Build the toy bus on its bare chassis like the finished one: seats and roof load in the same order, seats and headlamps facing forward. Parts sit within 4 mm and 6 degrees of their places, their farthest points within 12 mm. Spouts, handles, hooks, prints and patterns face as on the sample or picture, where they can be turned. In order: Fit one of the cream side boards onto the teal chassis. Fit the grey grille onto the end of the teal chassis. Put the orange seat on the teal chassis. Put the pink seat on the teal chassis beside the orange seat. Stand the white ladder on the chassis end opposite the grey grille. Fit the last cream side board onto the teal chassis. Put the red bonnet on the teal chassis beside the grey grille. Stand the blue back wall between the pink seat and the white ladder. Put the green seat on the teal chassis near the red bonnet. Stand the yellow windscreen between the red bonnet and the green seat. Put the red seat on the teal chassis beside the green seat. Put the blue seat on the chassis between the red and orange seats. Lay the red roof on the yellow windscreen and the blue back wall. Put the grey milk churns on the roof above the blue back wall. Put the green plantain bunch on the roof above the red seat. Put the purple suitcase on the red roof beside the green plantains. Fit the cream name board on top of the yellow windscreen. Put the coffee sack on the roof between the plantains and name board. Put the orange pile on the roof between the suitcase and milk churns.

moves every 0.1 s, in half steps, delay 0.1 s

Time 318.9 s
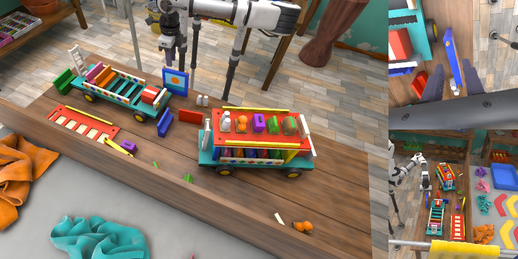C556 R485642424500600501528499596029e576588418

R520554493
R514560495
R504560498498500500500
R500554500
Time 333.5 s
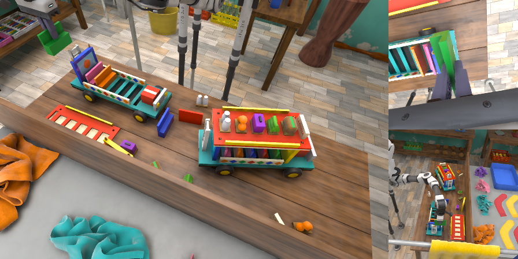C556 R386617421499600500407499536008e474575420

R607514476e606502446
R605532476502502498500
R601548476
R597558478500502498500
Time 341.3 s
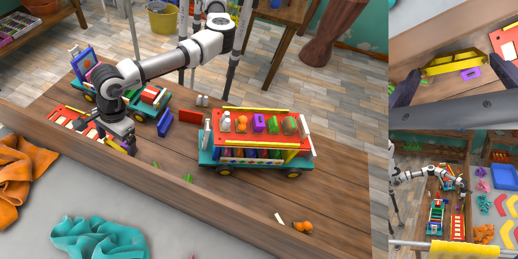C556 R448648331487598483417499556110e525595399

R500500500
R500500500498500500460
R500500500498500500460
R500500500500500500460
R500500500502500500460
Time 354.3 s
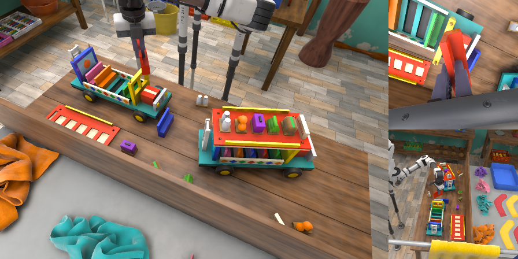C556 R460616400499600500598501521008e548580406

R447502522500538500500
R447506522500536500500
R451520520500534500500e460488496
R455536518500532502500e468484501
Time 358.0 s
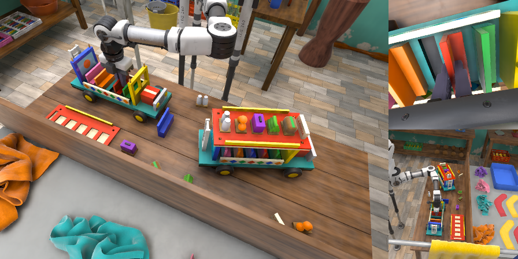C556 R436660411499600500592501461008e526599399

hold
R500504502500500500510
R500500502500500500507
hold
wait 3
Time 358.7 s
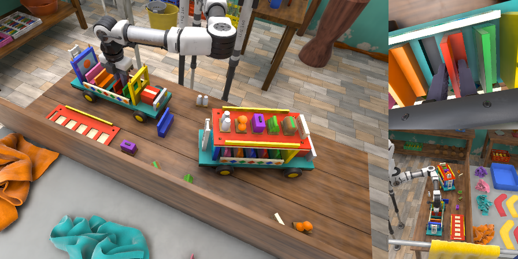C556 R435660411499600500592501461014e526599399

hold
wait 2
R500482498
R502464498
R508438494
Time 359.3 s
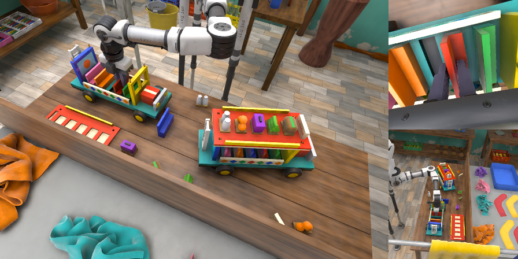C556 R435659411499600500592501461015e526598399

R515420487500500500509
R529408477
R541410470500498498500
R552424460
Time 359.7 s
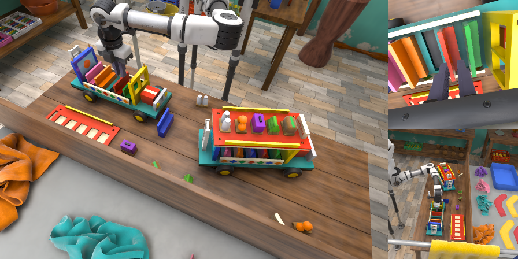C556 R439643409499600500592501461015e530590400

R560440452500498500500
R572464443502498500500
R581488437502496500500
R578514439
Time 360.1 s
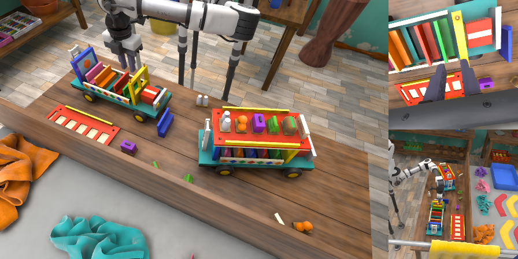C556 R451630399499600500593501462024e542585403

R572532443500498498500
R566554449498498498500
R562572452
R558580456500498500500
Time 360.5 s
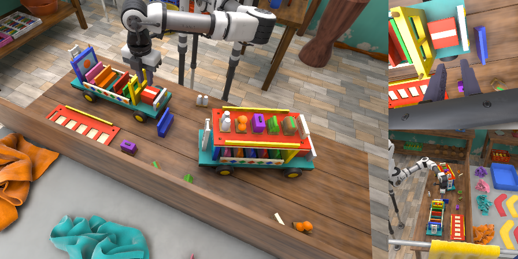C556 R467636387499600501593501464024e555590406

R552576460500498500500
R539566470
R529556477
R519542487
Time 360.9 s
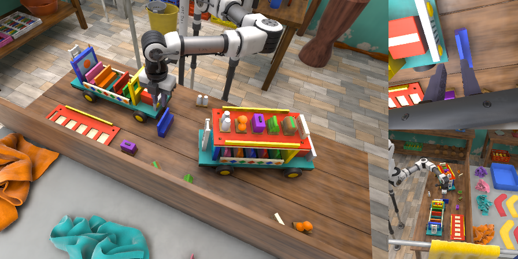C556 R478652378499600501594501465024e564599409

R510526492500498500500
R504512496
hold
hold
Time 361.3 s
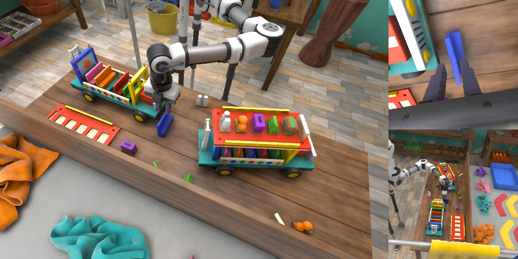C556 R480658376499600500594501466024e565602409

hold
R496512496
R492526490
R492540490
R496546494
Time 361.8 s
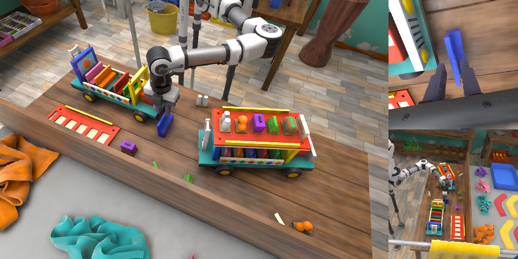C556 R480661375499600500594501466024e564603409

R500544498
R500536500
R500526500
R500516500e504516502
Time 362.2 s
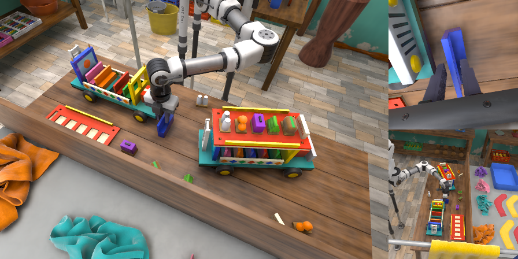C556 R479670374499600500594501466024e564608408

hold
R500502500
hold
R500500500500502500476
hold
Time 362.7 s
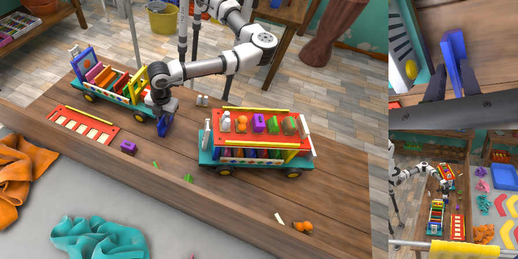C556 R479672374499600500594501466024e564610408

hold
hold
hold
hold
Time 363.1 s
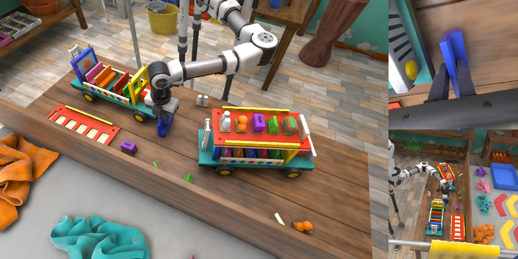C556 R479672374499600500594501465008e564610408

hold
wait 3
R500484500
R498464502
R496438502
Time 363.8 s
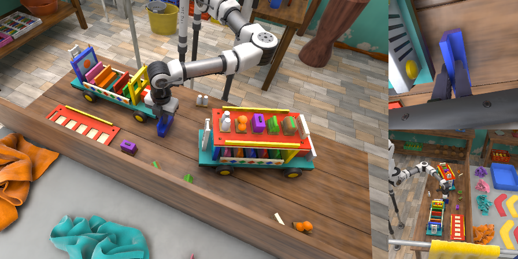C556 R479671374499600500594501465008e564609408

R494418504
R490402508
R483396513
R475396517
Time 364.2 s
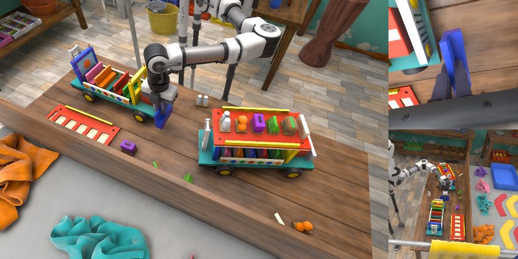C556 R478655375499600500594501465008e563601408

R469400523
R459408532
R446416540500502500500
R438422544
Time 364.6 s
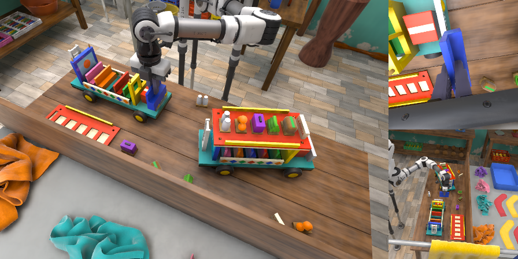C556 R471634380499600500594501465008e557590407

R436428548
R432442551500502500500
R428460553
R422482557500502502500
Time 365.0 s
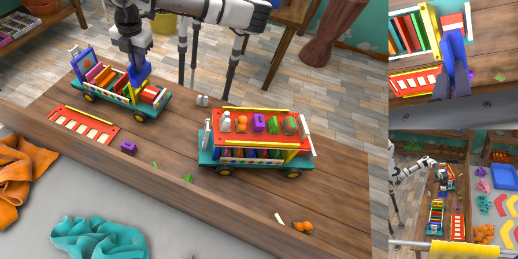C556 R458619391499600500593501464008e546581405

R420506559500502502500
R424532557
R428554553500502500500
R432568549
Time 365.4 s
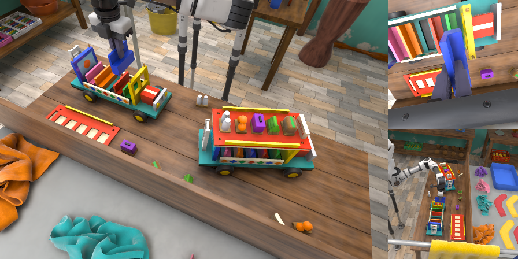C556 R442619403499600500593501463008e531578403

R438574546500502502500
R451580536500502502500
R463584527500502500500
R477578515
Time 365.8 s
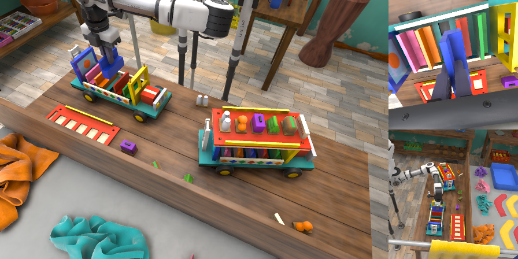C556 R429635412499600500592501461008e519584401

R488564510
R496544504
R498528502
R500512502
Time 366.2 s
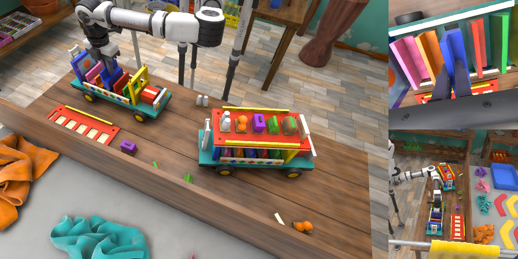C556 R425649414499600500592501461008e516591400

hold
R500500500
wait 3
R500502500
R500506500
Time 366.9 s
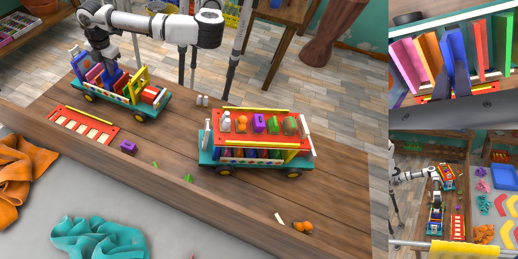C556 R425650415499600500592501461008e516592400

R500510502
R502512502
R502512502
R502510502
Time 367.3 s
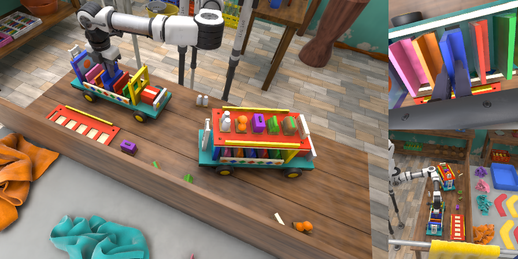C556 R425652415499600500592501461008e516592400

R500510504
R500510502
R500512502
R500510502
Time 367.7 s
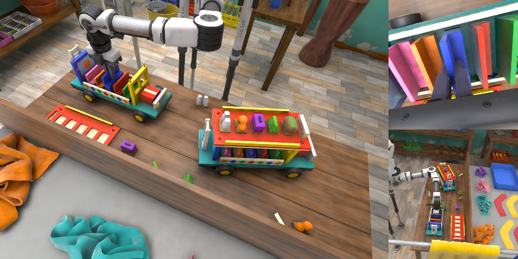C556 R425655415499600500592501461008e516594400

R500510500
R500508500
R500508500
R500508500
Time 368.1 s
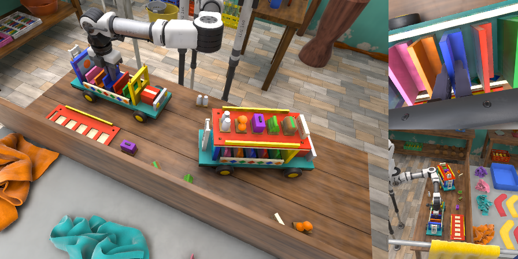C556 R426657415499600500592501461008e515595400

R500510500
R500512502
R500514502
R500514500
